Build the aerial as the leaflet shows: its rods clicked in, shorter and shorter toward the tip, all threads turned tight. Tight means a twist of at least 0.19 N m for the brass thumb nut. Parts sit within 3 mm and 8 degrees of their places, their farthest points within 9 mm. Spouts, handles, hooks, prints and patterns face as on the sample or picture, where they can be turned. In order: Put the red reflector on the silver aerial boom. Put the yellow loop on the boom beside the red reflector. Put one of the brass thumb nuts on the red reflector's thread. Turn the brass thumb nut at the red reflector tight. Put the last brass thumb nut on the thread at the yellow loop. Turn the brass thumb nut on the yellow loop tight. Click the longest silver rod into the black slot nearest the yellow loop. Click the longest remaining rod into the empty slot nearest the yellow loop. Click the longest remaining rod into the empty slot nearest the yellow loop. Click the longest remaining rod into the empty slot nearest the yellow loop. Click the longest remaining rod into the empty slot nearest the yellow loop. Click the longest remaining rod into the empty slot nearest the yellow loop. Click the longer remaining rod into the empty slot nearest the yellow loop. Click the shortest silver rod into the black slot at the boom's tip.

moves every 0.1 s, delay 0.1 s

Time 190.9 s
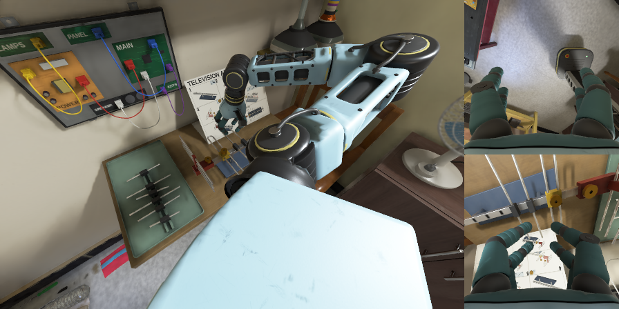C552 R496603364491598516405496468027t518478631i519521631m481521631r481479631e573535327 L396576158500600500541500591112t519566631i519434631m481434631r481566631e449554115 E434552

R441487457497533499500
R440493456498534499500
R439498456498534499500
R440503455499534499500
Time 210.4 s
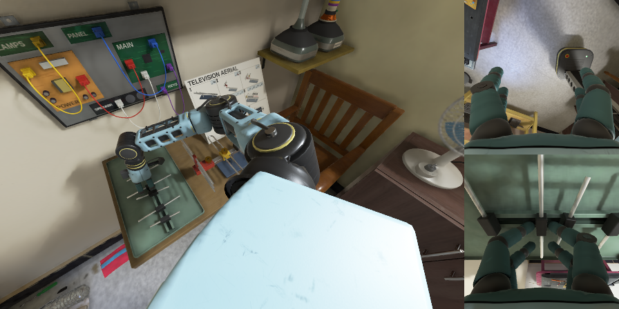C552 R413648327483598488558500419020t519482631i519518631m481518631r481482631e495576347 L396576158500600500541500591112t519566631i519434631m481434631r481566631e450554115 E434552

hold
Rt500505500i500495500m500495500r500505500
R501500500
Rt500505500i500495500m500495500r500505500
Rt500501500i500499500m500495500r500505500
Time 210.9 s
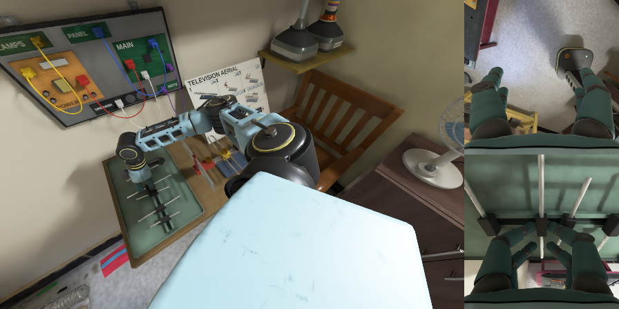C552 R413649327483598489558500419014t519485631i519515631m481515631r481485631e495576347 L396576158500600500541500591112t519566631i519434631m481434631r481566631e450554115 E434552

Rt500499500m500495500r500505500
Rm500495500r500505500
Rm500495500r500505500
Rm500495500r500505500
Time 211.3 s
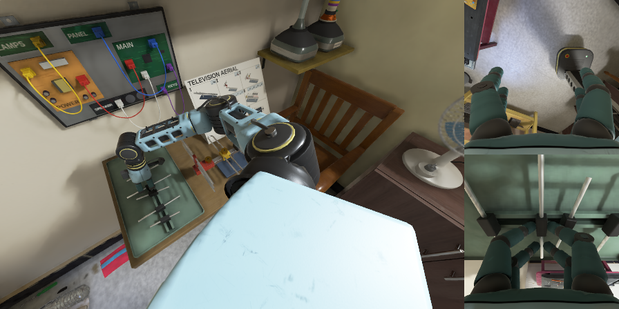C552 R413649327483598489558500419015t519484631i519515631m481510631r481490631e495576347 L396576158500600500541500591112t519566631i519434631m481434631r481566631e450554115 E434552

Rt500501500m500495500r500505500
Rt500512495i500482492m500484491r500516491
Rt500523488i500466480m500470478r500531478
Rt500530481i500457467m500461465r500539464
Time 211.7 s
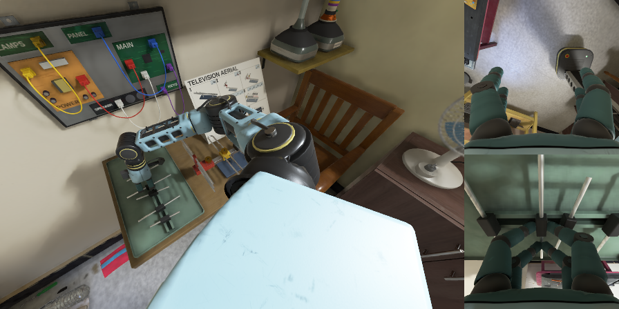C552 R413649327483598489558500419011t519486631i519514631m481505631r481494631e495576347 L396576158500600500541500591112t519566631i519434631m481434631r481566631e450554115 E434552

Ri500458468r500538466
Rt500528483m500463467
Rt500527484i500458467
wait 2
R501493500
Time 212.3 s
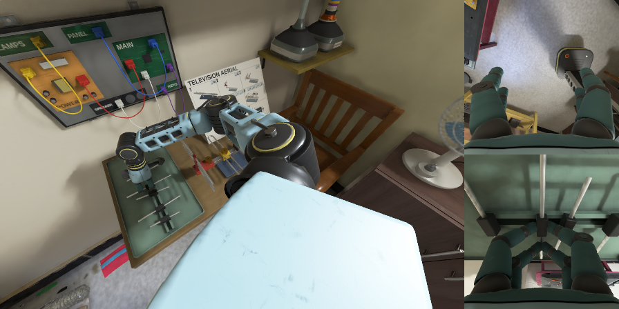C552 R413649327483598489558500419009t519488629i519513631m481505630r481495630e495576347 L396576158500600500541500591112t519566631i519434631m481434631r481566631e450554115 E434552

R501486500
R502471501
R503457501e505482508
R508440504500503500500e510474512
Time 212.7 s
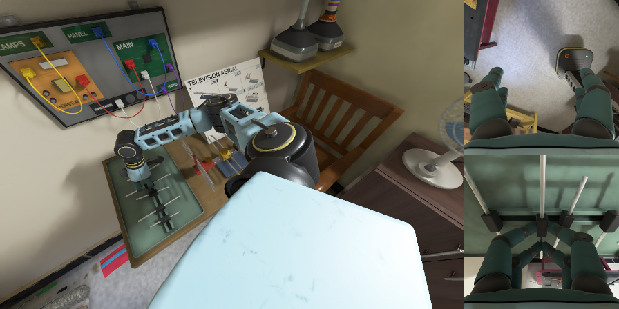C552 R413645327483598489558500419009t519488629i519513631m481505630r481495630e496575348 L396576158500600500541500591112t519566631i519434631m481434631r481566631e450554115 E434552

R514429507500505499500
R525424513500510499500
R537425518500514498500
R549433525500518497500
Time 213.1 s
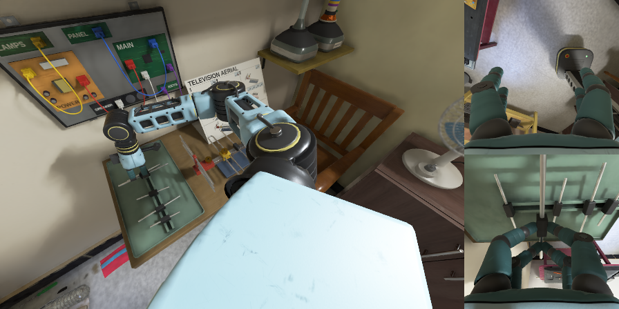C552 R416625329483598490554501416009t519488629i519513631m481505630r481495630e500567352 L396576158500600500541500591112t519566631i519434631m481434631r481566631e450554115 E434552

R559443530500521497500
R566454534500524497500
R571464536500527497500
R574473537500528496500
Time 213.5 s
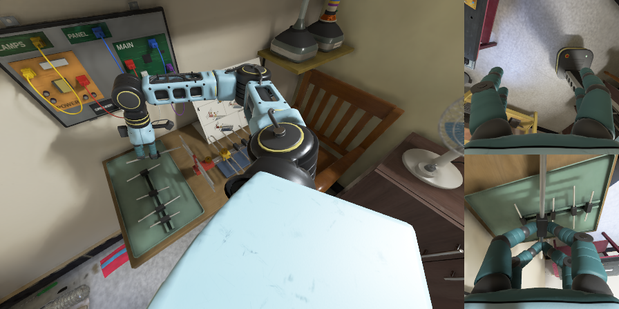C552 R432606337483598494535500406009t519488629i519513631m481505630r481495630e517558356 L396576158500600500541500591112t519566631i519434631m481434631r481566631e450554115 E434552

R576481538500529497500
R577488539500530497500
R577494539500530498500
R578499539501530498500e569479466
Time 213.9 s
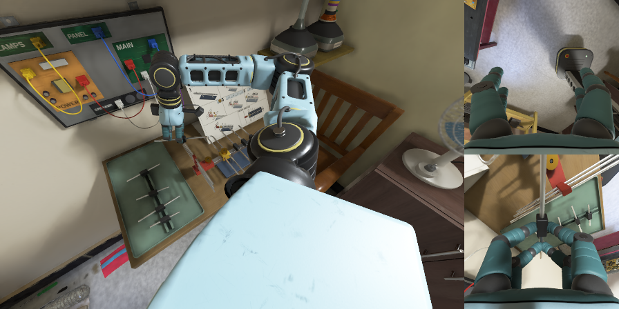C552 R455599349484599499505500400009t519488629i519513631m481505630r481495630e540551353 L396576158500600500541500591112t519566631i519434631m481434631r481566631e450554115 E434552

R578503539501530498500e566480460
R578507539501530499500e558485457
R577511539501530500500
R577515538501529500500
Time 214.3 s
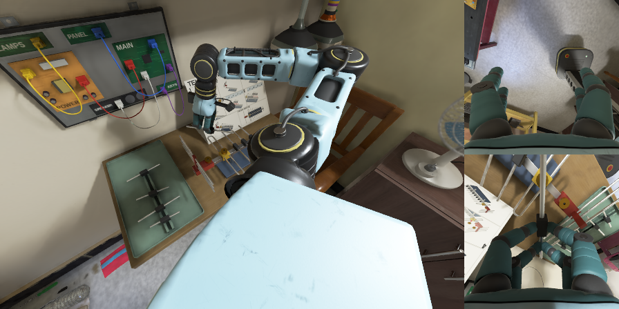C552 R479600361485599505473501404009t519488629i519513631m481505630r481495630e561544341 L396576158500600500541500591112t519566631i519434631m481434631r481566631e449554115 E434552

R576518538501529501500
R576522538502529501500t500526485i500457466
R574525537502529501500
R570529535502527502500e517498473
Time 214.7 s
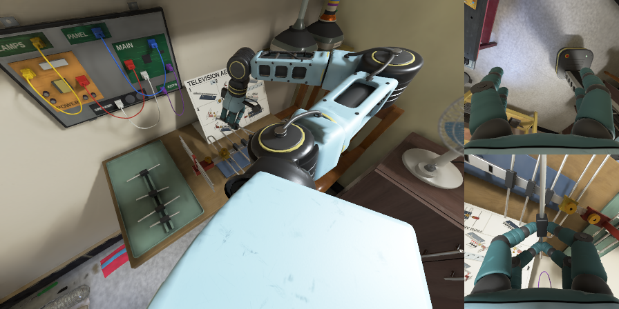C552 R502605374486599510444501417009t519488629i519513631m481505630r481495630e574541328 L396576158500600500541500591112t519566631i519434631m481434631r481566631e449554115 E434552

R564533532502524502500e512503481
R553535526502520502500e508506488
R541534520501516501500
R527528513501510500500
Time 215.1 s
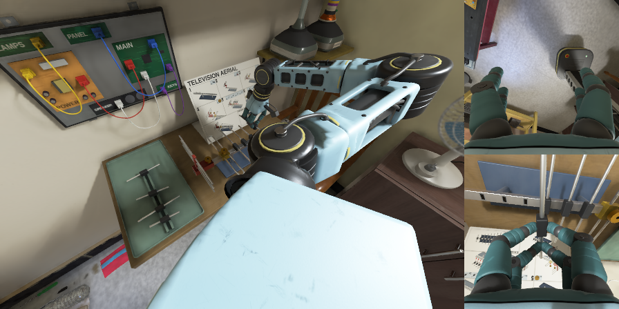C552 R523615384487598515424500435009t519488629i519513631m481505630r481495630e578541320 L396576158500600500541500591112t519566631i519434631m481434631r481566631e449554115 E434552

R516521508501506500500
R507513503
hold
R501503500
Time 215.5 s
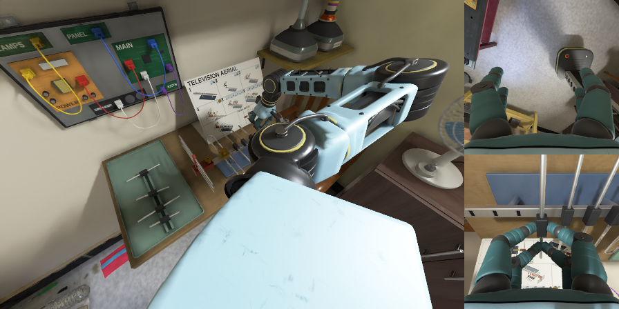C552 R530622387488598517418500442009t519488629i519513631m481505630r481495630e578542320 L396576158500600500541500591112t519566631i519434631m481434631r481566631e449554115 E434552

hold
hold
hold
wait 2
R499499499
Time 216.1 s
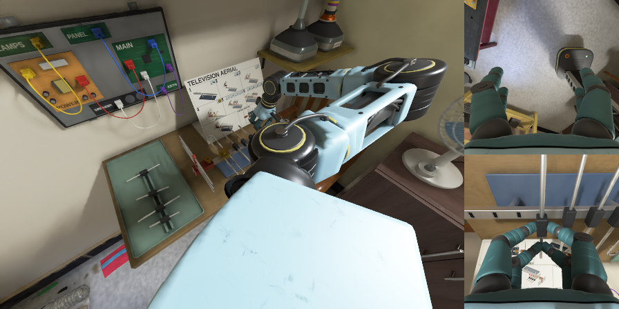C552 R530623387488598517418500442009t519488629i519513631m481505630r481495630e578542320 L396576158500600500541500591112t519566631i519434631m481434631r481566631e449554115 E434552

hold
hold
hold
R500502500499499501500
R500504499
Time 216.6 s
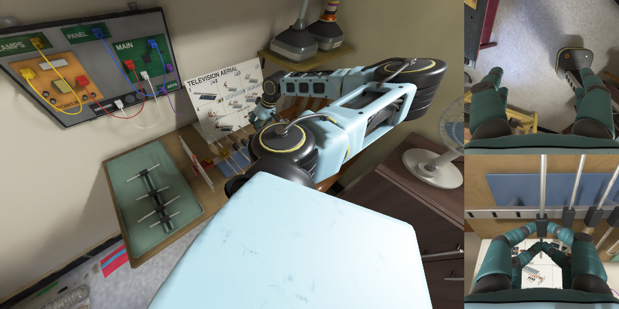C552 R530623387488598517418500442009t519488629i519513631m481505630r481495630e578542321 L396576158500600500541500591112t519566631i519434631m481434631r481566631e449554115 E434552

R500506499499498502500t499526486i501457465
R500506499499498502500
R500507499
R500507499499499501500
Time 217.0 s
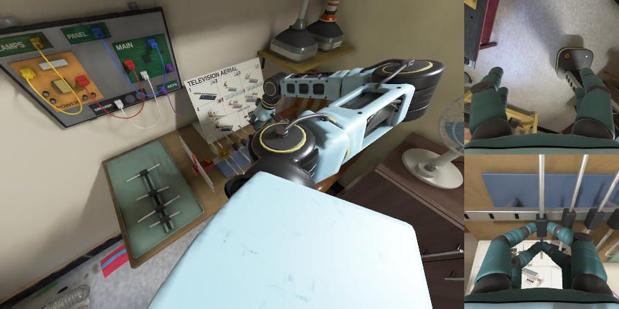C552 R529625387486598516419498441009t518488630i519513631m481505630r481495630e578543321 L396576158500600500541500591112t519566631i519434631m481434631r481566631e449554115 E434552

R500507499
R500506500
R500506500
R500505500
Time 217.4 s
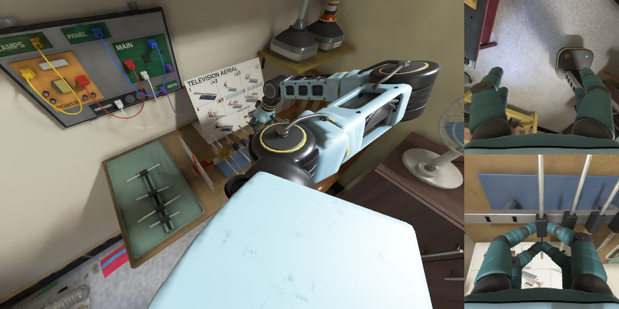C552 R529627387485598515420497440009t518488630i519513630m481505630r481495630e578543322 L396576158500600500541500591112t519566631i519434631m481434631r481566631e449554115 E434552

R500508500
R500511500
R501514500
R500516500
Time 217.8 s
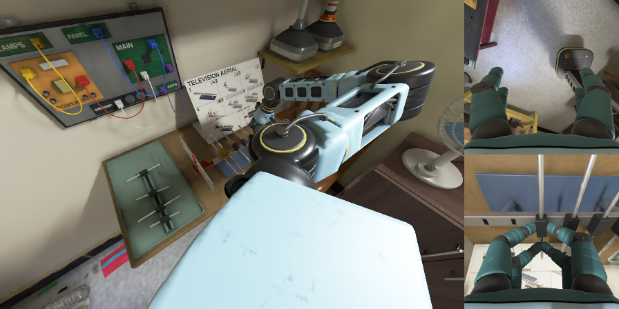C552 R529629387485598515420497440009t518488630i519513630m481505630r481495630e578544323 L396576158500600500541500591112t519566631i519434631m481434631r481566631e449554115 E434552

R500517500
R500515500t501528483i500459469
R501507501
R501498501
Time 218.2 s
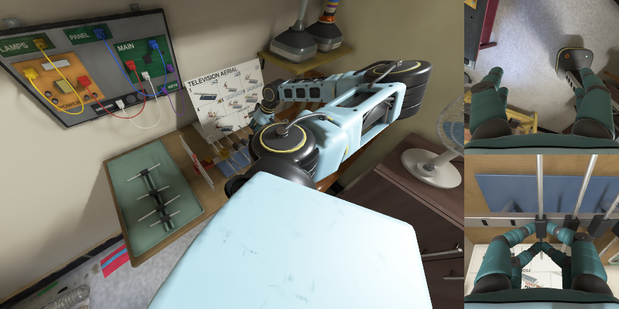C552 R529630388486598516420498440009t518487629i519512630m481504630r481495630e577544325 L396577159500600501541499591112t519566631i519434631m481434631r481566631e449554116 E434552

R501497501
R501497500
hold
hold
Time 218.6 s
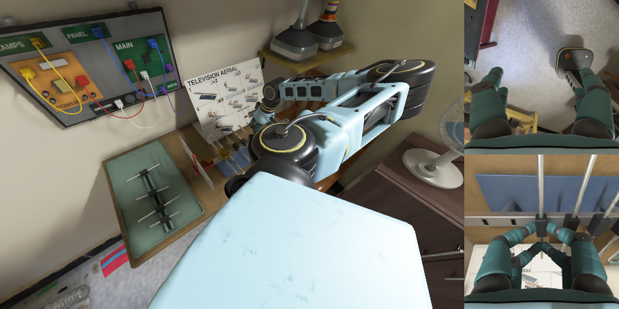C552 R529629387485598515420497440009t519487629i519512630m481505630r481495630e578543322 L396576158500600500541500591112t519566631i519434631m481434631r481566631e449554115 E434552

hold
R500499499
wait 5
Rm500464467
Rm500465467r500536467
Rt500527485i500460470m500466469r500534469
Rt500514494i500478489m500483488r500517488
R501498500t500499500i500501500m500504500r500496500
Rt500498500i500502500m500507501r500494501
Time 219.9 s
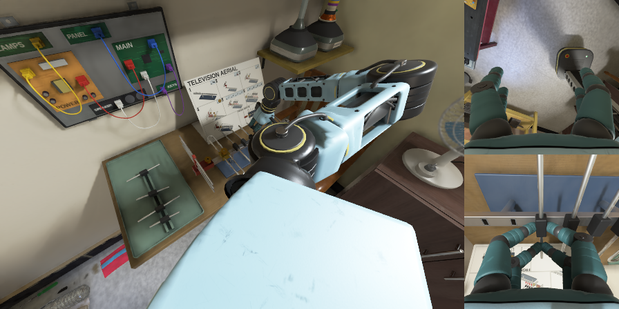C552 R529629387485598515420497440010t519487630i519513630m481505629r481495629e578543322 L396576158500600500541500591112t519566631i519434631m481434631r481566631e449554115 E434552

Rt500496500i500504500m500508501r500492501
Rt500492500i500507500m500515501r500484501
R500499500t500491501i500508500m500513501
Rt500496501i500505500
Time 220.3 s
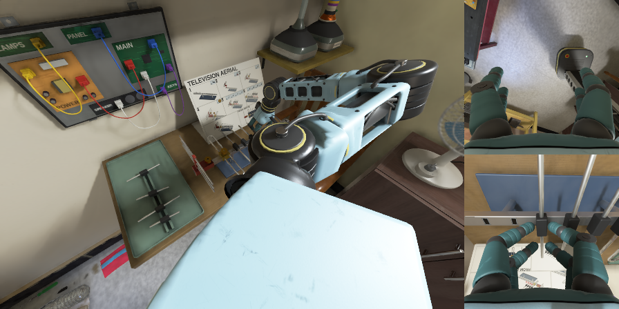C552 R529629387485598515420497440022t519480630i519519631m481516630r481484631e578543322 L396576158500600500541500591112t519566631i519434631m481434631r481566631e449554115 E434552

Rt500500501i500502500
hold
Rr500500501
R500499499
Rr500501500
Rm500499500r500501500
hold
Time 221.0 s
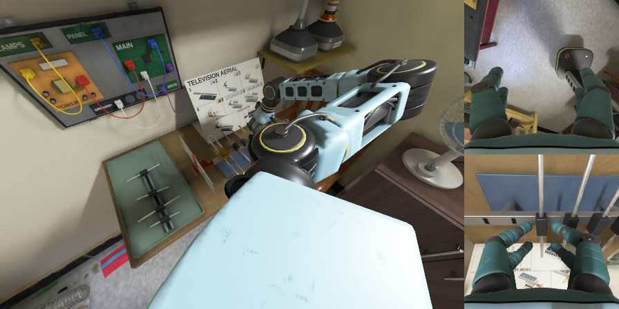C552 R529628387485598515420497440027t519479631i519522631m481523631r481477631e578543322 L396576158500600500541500591112t519566631i519434631m481434631r481566631e449554115 E434552

Rr500501500
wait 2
R500497500
R500491500
R500480500
R500468499
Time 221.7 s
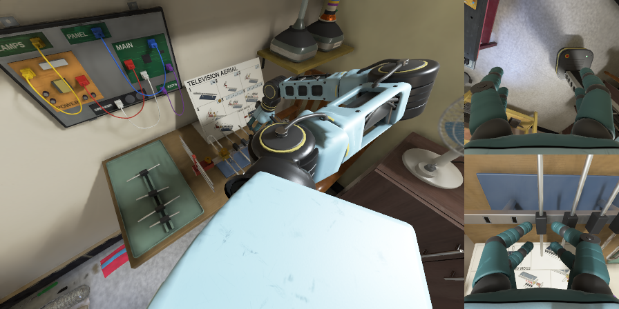C552 R529627387485598515420497440027t519479631i519522631m481522631r481478631e578543322 L396576158500600500541500591112t519566631i519434631m481434631r481566631e449554115 E434552

R493458493500503500500
R483452485499508500500
R471452475498514499500
R458456465497520499500e498488499
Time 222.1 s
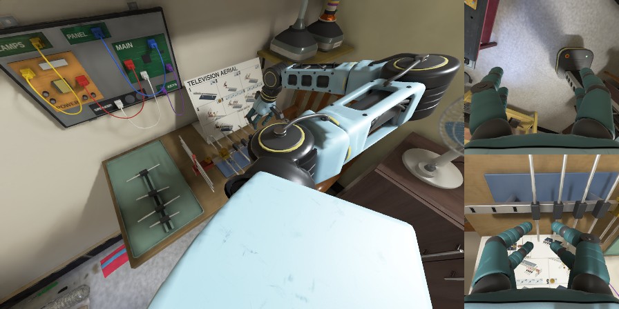C552 R526614385486598516417497444027t519479631i519522631m481522631r481478631e579540319 L396576158500600500541500591112t519566631i519434631m481434631r481566631e449554115 E434552

R449464457496524499500
R444471452496527499500
R441478450496528499500
R439484448497529498500
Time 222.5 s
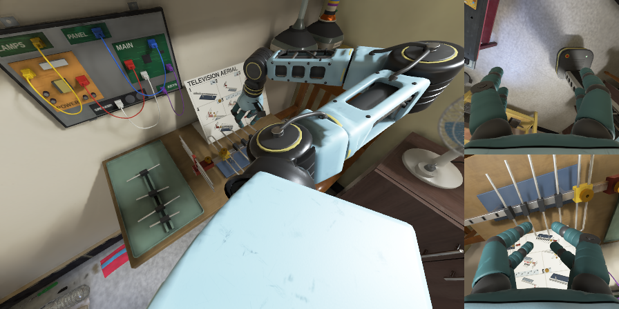C552 R511603372492598515406497467027t519479631i519522631m481522631r481478631e578536320 L396576158500600500541500591112t519566631i519434631m481434631r481566631e449554115 E434552

R439489447497530499500e467506544
R438494447498530499500e460514551
R438498447498530499500e449522556
R438501447499530499500e435530558
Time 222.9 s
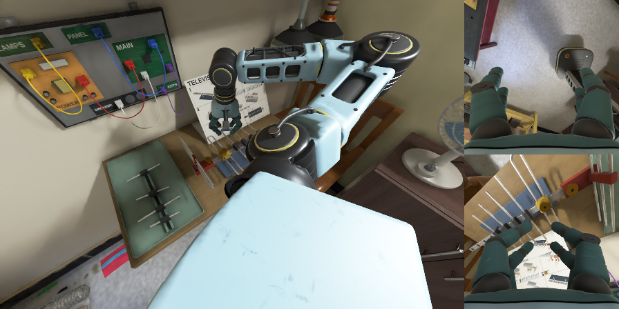C552 R492599356499599514400499498027t519479631i519522631m481522631r481478631e569536332 L396576158500600500541500591112t519566631i519434631m481434631r481566631e449554115 E434552

R438505446499530499500
R439508447500530499500
R439512447501530500500e405553535
R440516447501530499500e402552521
